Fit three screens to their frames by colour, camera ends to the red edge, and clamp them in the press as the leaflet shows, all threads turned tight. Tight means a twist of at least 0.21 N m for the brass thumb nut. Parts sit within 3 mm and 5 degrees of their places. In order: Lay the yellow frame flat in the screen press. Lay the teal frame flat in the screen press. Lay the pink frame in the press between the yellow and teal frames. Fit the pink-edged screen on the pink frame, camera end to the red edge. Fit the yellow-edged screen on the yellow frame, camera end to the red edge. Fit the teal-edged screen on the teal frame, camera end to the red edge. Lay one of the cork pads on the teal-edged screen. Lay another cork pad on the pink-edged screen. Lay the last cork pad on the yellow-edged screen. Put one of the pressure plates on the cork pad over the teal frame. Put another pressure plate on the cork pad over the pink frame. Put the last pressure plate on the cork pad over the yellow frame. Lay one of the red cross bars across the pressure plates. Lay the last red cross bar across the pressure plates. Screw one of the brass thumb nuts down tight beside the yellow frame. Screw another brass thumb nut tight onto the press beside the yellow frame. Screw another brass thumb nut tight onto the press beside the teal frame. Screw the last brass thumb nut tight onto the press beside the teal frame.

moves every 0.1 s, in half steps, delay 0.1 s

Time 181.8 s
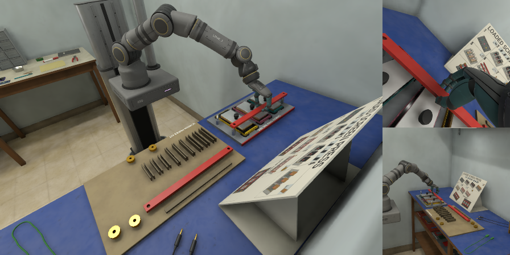C540 R563612405505600498559495419017t513522605i521552606m505552605e473533441

hold
hold
R498500498
R498506500500502498500
R498510500
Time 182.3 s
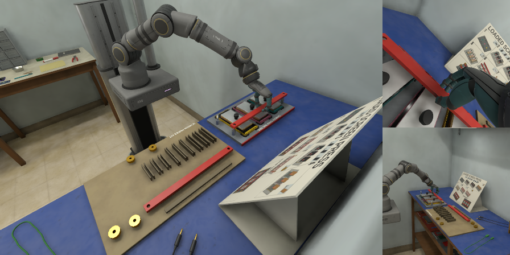C540 R563612405505600498559495419017t513522605i521552606m505552605e473533441

R498510502
R498506500500500500500
R496504498
R498502496
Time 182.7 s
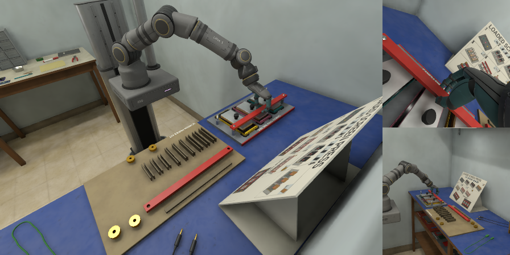C540 R563614405506600498558495419017t513522605i521552606m505553605e474534442

R498500494
R502500496
R502500500
R500500504
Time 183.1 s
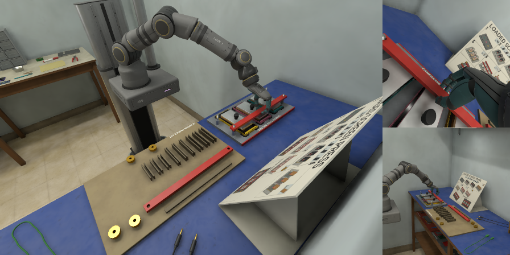C540 R563615405506600498558495419017t513522605i521552606m505552605e474535442

R498502504
R494502502
R494502498
R496504498
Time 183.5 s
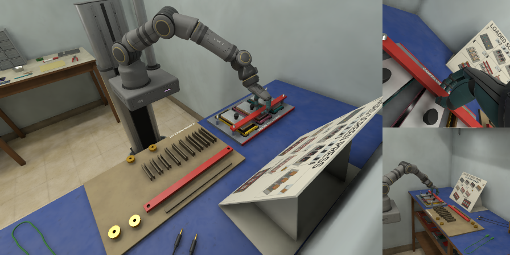C540 R563616405506600498558495419017t513522605i521552606m505552605e474535442

R500506498
hold
hold
hold
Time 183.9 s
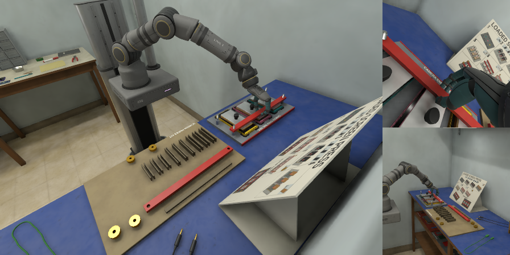C540 R563617405506600498558495419017t513522605i521552606m505552605e475535442

Rt501510498i498493498m500497499
R498496498t500503499i499498499m500499499
Rt500499500i500501500m500501500
Rt500499500i501501500m500501500
Rt500499500i500502500m500502500
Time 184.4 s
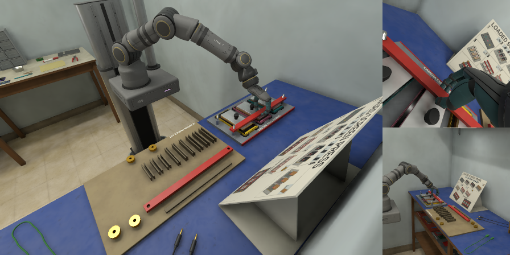C540 R563617405506600498558495419021t513520605i521553606m505554605e475535442

Rt500498500i500503500m500503500
Rt500497500m500503500
hold
R498492500i500505500m500503500
R498470500t500498500i500506499m500504500
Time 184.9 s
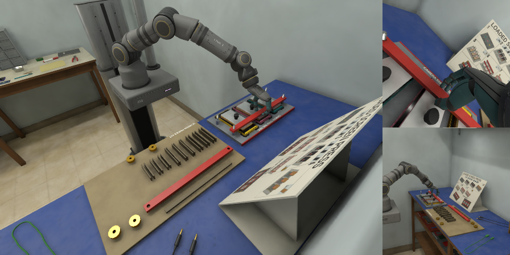C540 R563617405506600498558495419026t512518605i520556606m505557605e475535442

R494448494t501500500m500504500
R481432481
R462436462t500501500i500501500
R437460439
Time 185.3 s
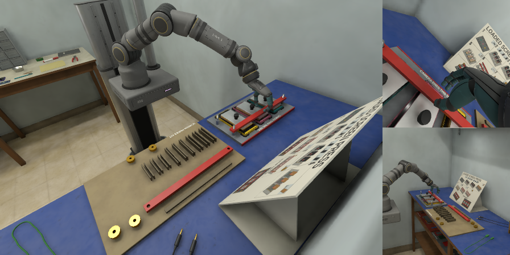C540 R562608404506600497558494419032t513517605i520562605m505561605e470529441

R418484422500500502500
R406500410
R404504408500498502500e446472462
R404506408e446478460
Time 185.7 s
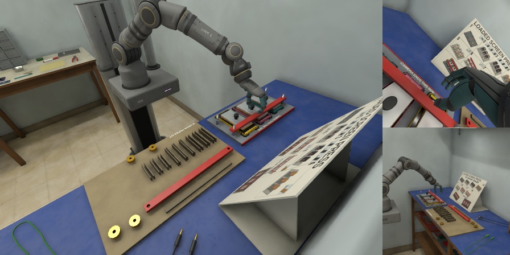C540 R548605390506600497559495419031t513518605i520562605m505561605e462522436

R406506410e448484460
R406506410498500502500e450488462
R406506410
R404506408
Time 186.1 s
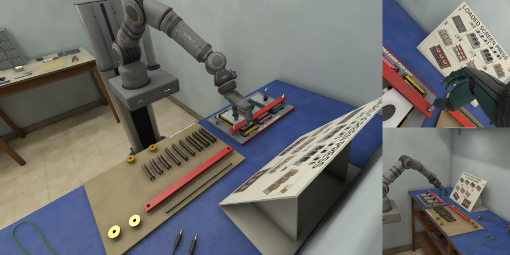C540 R532606375505600497559495420031t513518605i520562605m505561605e453520429

R406506410
R406506408500498502500
R406506410
R406504408
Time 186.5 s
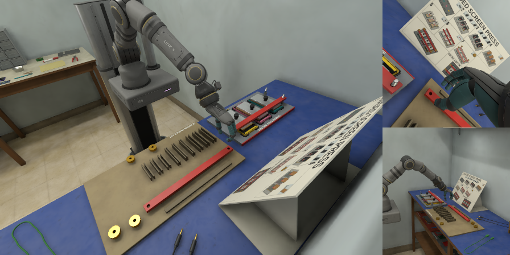C540 R515607359504600496560495420031t513518605i520562605m505561605e442521421

R406504410
R408506410
R414510418
R431522435498500500500
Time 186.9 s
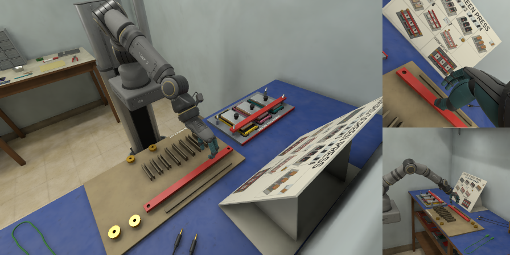C540 R499608343503600497560495420031t513518605i520562605m505561605e430527413

R452530456
R475532477
R489526488
R496518496
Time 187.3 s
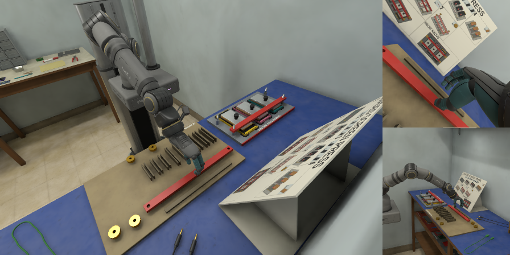C540 R491613335503600496560495420031t513518605i520562605m505561605e427531409

R500510500
R500504500
hold
hold
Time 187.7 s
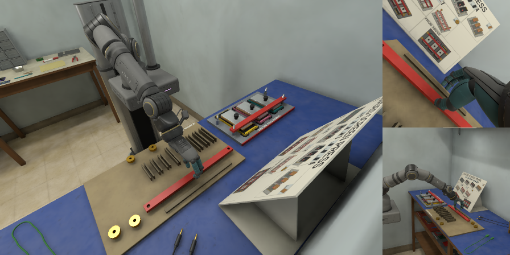C540 R491615335503600496560494420031t513518605i520562605m505561605e427532409

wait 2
R500512504500498500500
R500526506502498502500
R498536506
R500534502
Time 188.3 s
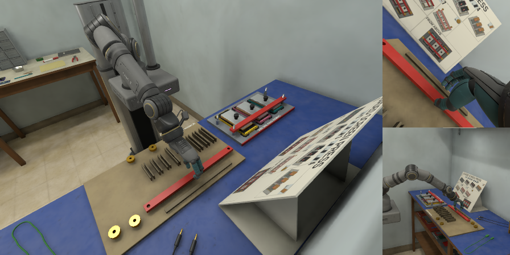C540 R491618336503600496561495421031t513518605i520562605m505561605e428533408

R500522500
R500510500
hold
R498500500
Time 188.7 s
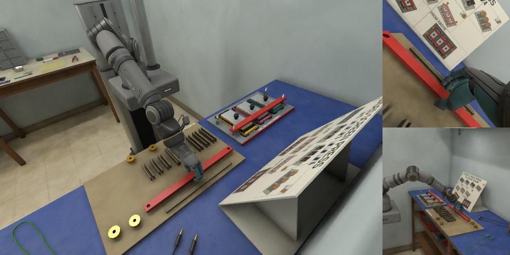C540 R491622336503600497561496421031t513518605i520562605m505561605e429535408

hold
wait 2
Rt500506500i500495500m500495500
hold
Rt500506500i500495500m500495500
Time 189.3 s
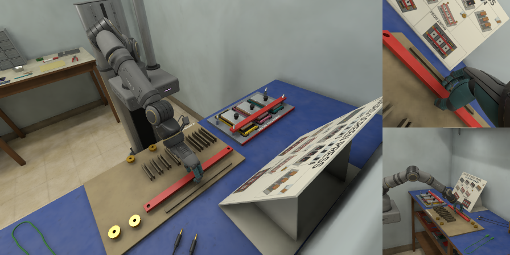C540 R490622336503600497561496421027t513520605i520559605m505559605e428535408

Rt500505500i500495500m500495500
Rt500505500i500495500m500499500
Rt500502500i499499500
Rt500506498i499498499m500497499
R500500500t501511496i499495498m500494498
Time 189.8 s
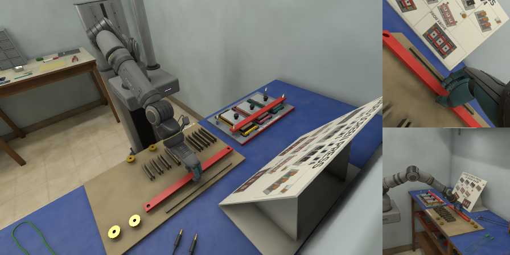C540 R490622336503600497561496421018t513525605i520556605m505556605e428535408

Rt501513496i499494498m500493497
Rt501512496
Ri499494499
Rt501512496
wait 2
R500486500
R498464502
R494436508e473466515
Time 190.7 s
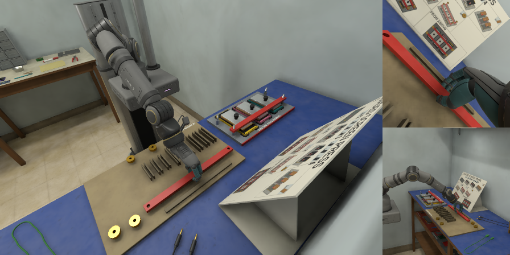C540 R491621336503600497561496421018t513525604i520555606m506555605e428534408

R483412521
R488406543
R505418570
R532442591
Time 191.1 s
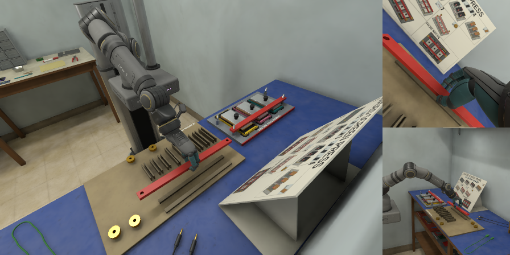C540 R489607340503600496561495421018t513525604i520555606m506555605e423523415

R557470602
R573488605
R581498605
R581498605
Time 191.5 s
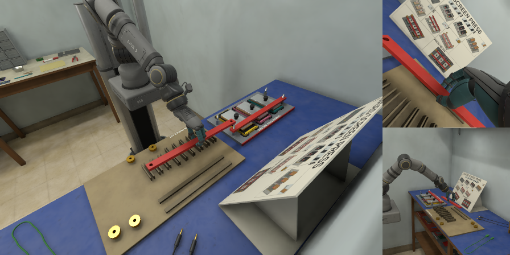C540 R498602358503600496561495421018t513525604i520555606m506555605e433513426

R579498605
R579496605e557484558
R579498603e548490552
R579498603500502500500e544496544
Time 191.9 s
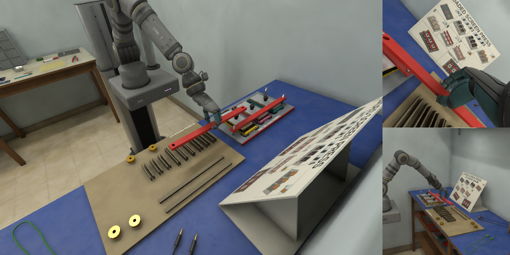C540 R512602376503600496561496421018t513525604i520555606m506555605e444509436

R579498603
R581498605
R579498605
R579498605
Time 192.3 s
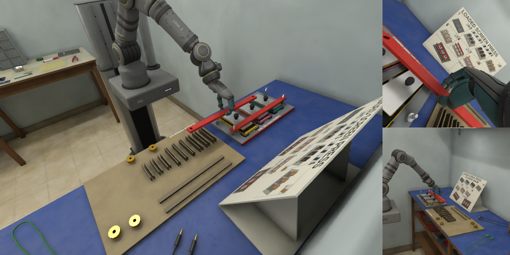C540 R527602394502600496560496420018t513525604i520555606m506555605e451510443

R579498603
R579498603
R579500601
R568510589
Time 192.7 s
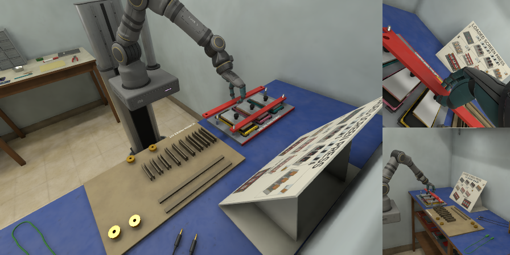C540 R541602413502600496560496420018t513525604i520555606m506555605e459513448

R551526568500500500500
R530536541
R513534517
R504522504
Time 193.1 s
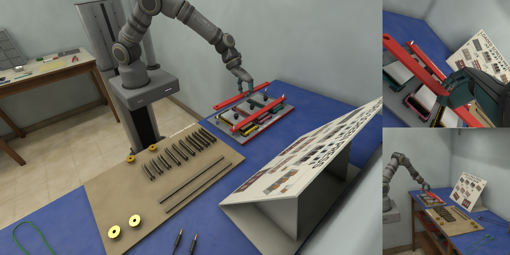C540 R549606424502600496560496420018t513525604i520555606m506555605e465518450

R498514498
R498506498
hold
hold
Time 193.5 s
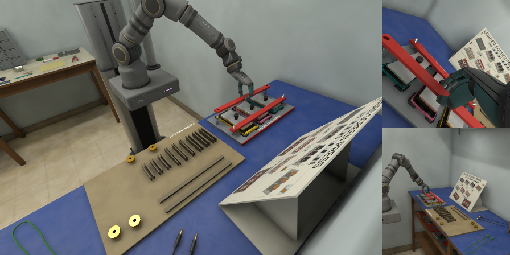C540 R550609424502600496560496420018t513525604i520555606m506555605e466519450

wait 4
R498498498502500500500
R498498498502500498500
R496500496504500496500
R496504496504500494500
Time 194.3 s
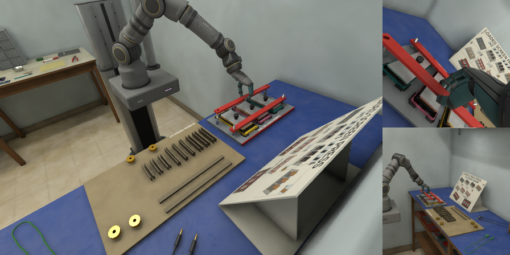C540 R549609424503600497560496420018t513525604i520555606m506555605e466518450

R496508496
R498510498
R498510498
R498508498
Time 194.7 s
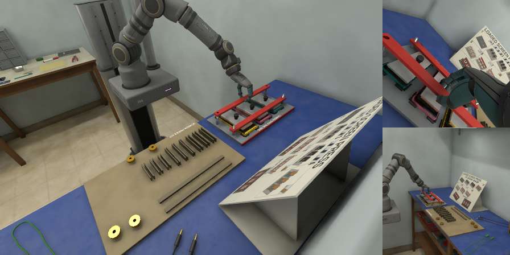C540 R549611424505600499560496420018t513525604i520555606m506555605e466519450

Rt501511497i500493498m499494498
hold
hold
R500500498
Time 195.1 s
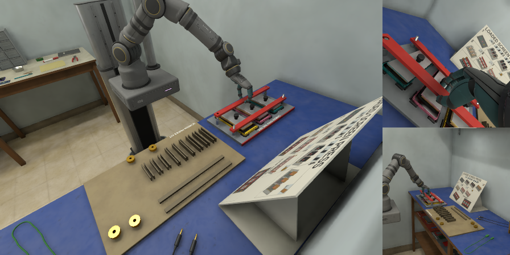C540 R549612424505600499560496420018t513525604i521555605m505555605e466519450

R500504498502500498500
R498508498
R498510500502500498500
R498510502
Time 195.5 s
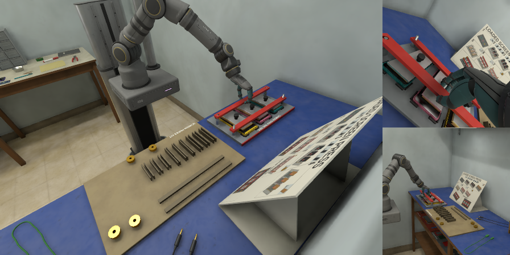C540 R549614424506600499560496420018t513525604i521555605m505555605e467520450

R498508500
R496504498
R496502496
R498500494
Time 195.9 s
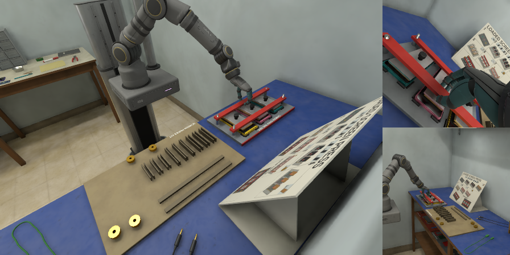C540 R549615424506600499560496420018t513525604i521555605m505555605e467520450

R502500496
hold
R502500502
R498502504
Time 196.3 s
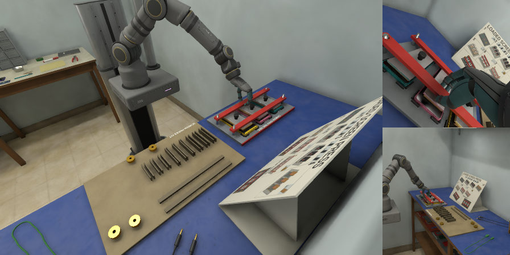C540 R550615424506600500560496420018t513525604i521555605m505555605e468521450

R496502502
R494502500
R496504498
R498506498e502504492
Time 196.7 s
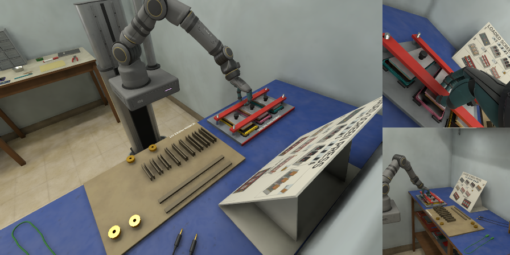C540 R549616424506600499560496420018t513525604i521555605m505555605e468521450

R500506498
hold
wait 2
Rt500508498i499496499m500497499
Rt500502500i500499500m500499500
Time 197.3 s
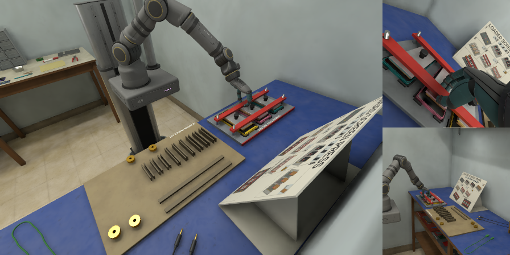C540 R549617424506600500560496420018t513525604i521555605m505555605e468521449

Rt500499500i500501500m500501500
Rt500499500i500502500m500502500
Rt500498500i500502500m500502500
R498498500m500502500
Ri500501500m500501500
Ri500501500
R498498498
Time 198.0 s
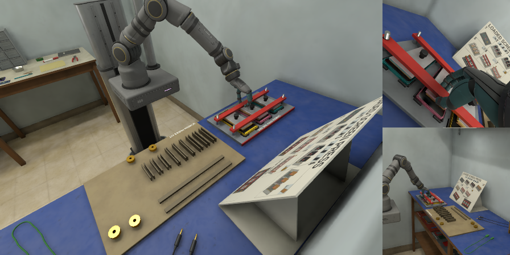C540 R549617424506600499560496420024t512522605i520558606m505558605e468521449

Ri499500500
hold
R498498500
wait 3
R498474498t500496500i500503500m500503500
R498448498t500492500i500507500m500507500
R490424492
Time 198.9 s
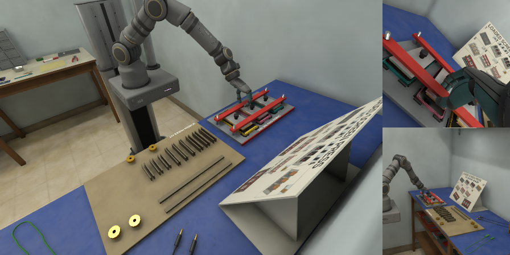C540 R549615424506600499560496420027t512520605i520559606m505559605e467519450

R477422487
R447442468502502500500
R416468452502504502500
R391492437500506502500
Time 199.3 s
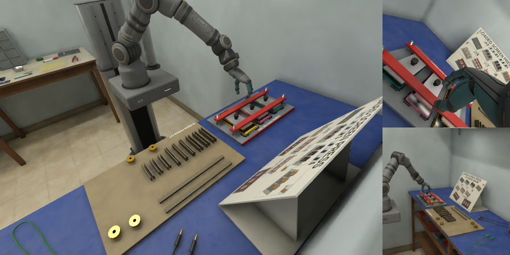C540 R544603421506600500559496420038t512514605i520564606m505565605e458512449

R383502435500506502500
R383506433500506502500
R383506433
R383508433500504504500
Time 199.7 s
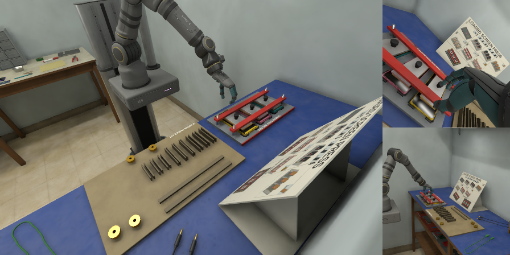C540 R524603410506600499557496418038t512514605i520565606m505565605e448505450

R383508433502504504500
R383508433502506504500
R383506433500506504500
R383506435500506504500
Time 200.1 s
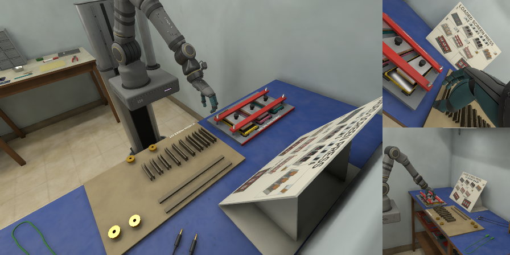C540 R504605398504600500555498416038t512514605i520565606m505565605e440502451

R385508435
R387508435500504502500
R391508437500504502500e440500467
R391510439500506502500e430500457
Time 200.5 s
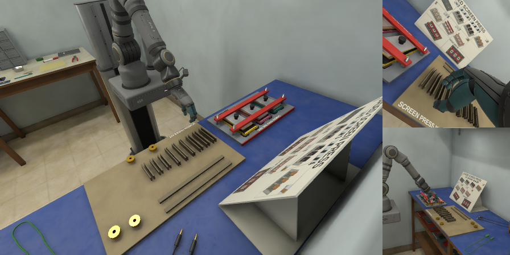C540 R484605387502600500553499415038t512514605i520565606m505565605e433502450

R389506437e421496443
R381512429500506500500
R379510429
R401522444500504502500
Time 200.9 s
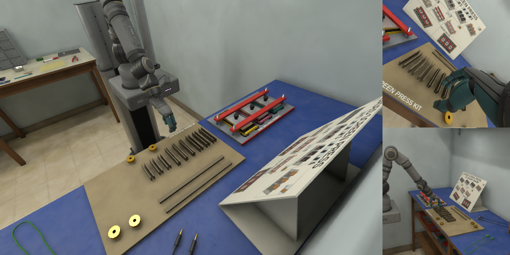C540 R465607376501600500550500414038t512514605i520565606m505565605e419503441

R428538459
R459546476e450532454
R479540489
R492526494
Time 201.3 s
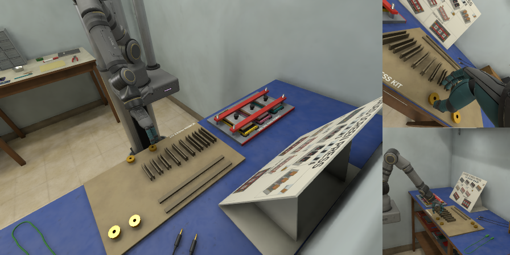C540 R453613370501600501549500413038t512514605i520565606m505565605e409508433

R498516498
hold
R500504500
hold
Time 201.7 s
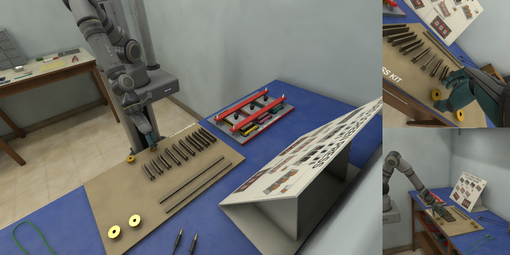C540 R452616369500600501549500413038t512514605i520565606m505565605e408509431

hold
hold
R502514498500502500500
R504528496498502500500
R504538498
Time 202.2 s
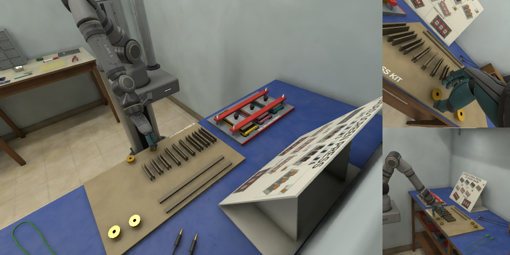C540 R453618369500600500548500412038t512514605i520565606m505565605e407511429

R502534498
R500522500
hold
hold
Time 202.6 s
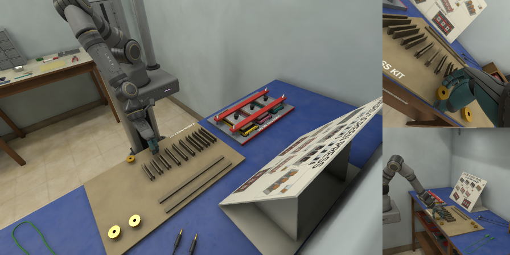C540 R453623369500600500548499412038t512514605i520565606m505565605e403515426

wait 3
Rt500507500i500494500m500495500
hold
Ri500494500m500495500
Rt500505500i500493500m500495500
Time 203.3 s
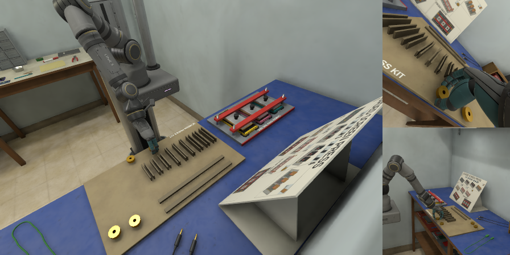C540 R453623369500600500548499412028t512519605i520559606m505560605e403515426

Rt500505500i500493500m500495500
Rt500500499i500498500m500495500
Rt501504499i500497499m500499499
Rt501510497i499495498m500497498
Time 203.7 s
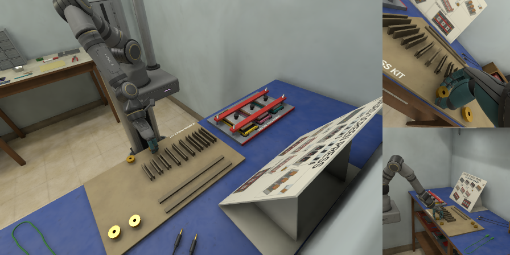C540 R453623369500600500548499412025t512519605i520556606m505557606e403515426

Rt502516496i499493498m500496498
Rt501516496i499493498m500495498
hold
Rt501514497i499492498m500494498
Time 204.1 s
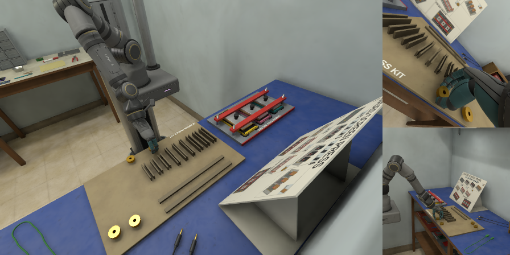C540 R453623369500600500548499412022t512522604i520556606m505557605e403515426

hold
hold
R500486498
R500462498
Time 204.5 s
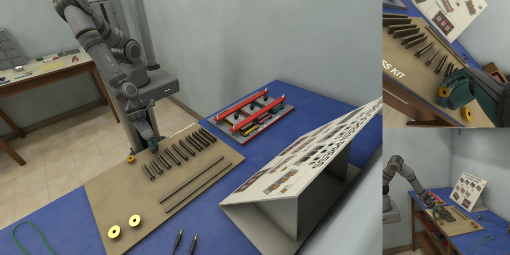C540 R453623369500600500548499412022t512522604i521555606m505557605e404515426

R508436502500498500500
R522418505500494502500
R552422508500486500500
R589440512500476500500
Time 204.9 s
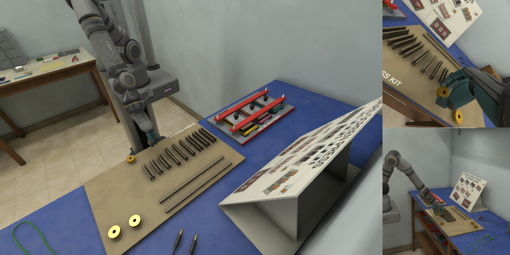C540 R456611370500600500551500414022t512522605i521555606m505557605e413506436

R617464517500468500500
R629480520500464500500t503514496
R633484522500462500500
R633486522500462500500e562510491
